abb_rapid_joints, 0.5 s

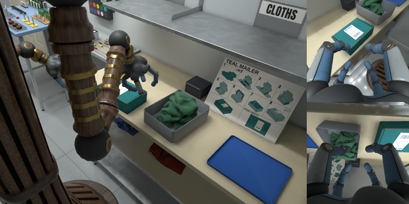R joints -52 -17 22 136 -11 -101 -17, 468 -139 1086, 42 -9 -90, 66 71 23, 70, tips 0 -45 179, 45 0 179, 0 45 179, -45 0 178. L joints -23 -51 25 127 69 -46 64, 355 216 1027, 58 -58 -57, -27 -80 53, 69, tips 0 45 179, 45 0 179, 0 -44 179, -45 0 179. Torso joints 634. Base. Camera -245 -776 1733, 62 50 -61, 65 -76 4
T_ROB_R: MoveAbsJ [-52.2,-16.8,22.2,135.7,-11.2,-101.4,-16.6], vmax, fine, tool0;
T_ROB_R: g_MoveTo 70.3;
T_ROB_R: Set_thumb [0.0,-44.8,178.9];
T_ROB_R: Set_index [45.1,-0.2,178.8];
T_ROB_R: Set_middle [-0.4,45.1,178.8];
T_ROB_R: Set_ring [-44.7,-0.2,178.5];
T_ROB_L: MoveAbsJ [-23.3,-50.8,25.4,127.4,69.5,-45.5,63.8], vmax, fine, tool0;
T_ROB_L: g_MoveTo 69.3;
T_ROB_L: Set_thumb [0.0,44.7,179.1];
T_ROB_L: Set_index [44.7,0.1,178.8];
T_ROB_L: Set_middle [0.2,-44.2,179.0];
T_ROB_L: Set_ring [-44.9,-0.4,178.7];
Set_torso [633.5];
Set_base [0.0,0.0,0.0];

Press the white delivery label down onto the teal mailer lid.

T_ROB_R: MoveAbsJ [-52.0,-21.0,21.3,138.2,-11.9,-98.4,-14.9], vmax, fine, tool0;
T_ROB_R: g_MoveTo 70.4;
T_ROB_R: Set_thumb [0.0,-44.9,178.8];
T_ROB_R: Set_index [44.8,-0.2,178.7];
T_ROB_R: Set_middle [-0.4,45.2,178.7];
T_ROB_R: Set_ring [-44.8,-0.2,178.4];
T_ROB_L: MoveAbsJ [-23.3,-51.0,25.8,127.6,69.7,-45.7,63.7], vmax, fine, tool0;
T_ROB_L: Set_thumb [0.0,45.1,178.7];
T_ROB_L: Set_index [44.4,0.1,178.5];
T_ROB_L: Set_middle [0.2,-44.6,179.1];
T_ROB_L: Set_ring [-45.1,-0.4,178.6];
Set_base [-0.1,0.0,0.0];
